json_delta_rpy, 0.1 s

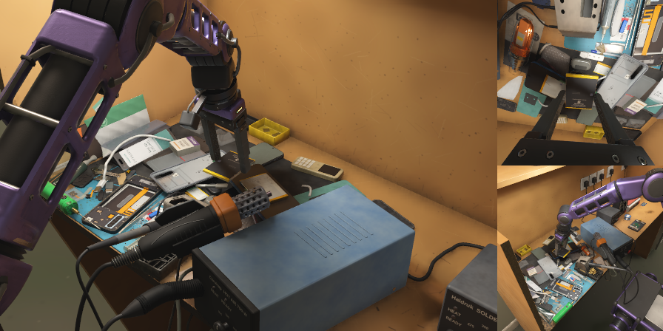R 637 243 866, 21 3 -98, -12 99 0, 56. Camera -68 -455 1493, 62 57 -54, 68 -73 1

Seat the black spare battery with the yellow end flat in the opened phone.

{"arm": {"position": {"x": -17.9, "y": 20.6, "z": -1.4}, "rotation": {"roll": 0.1, "pitch": 0.0, "yaw": 1.9}, "grip": 0.58}}
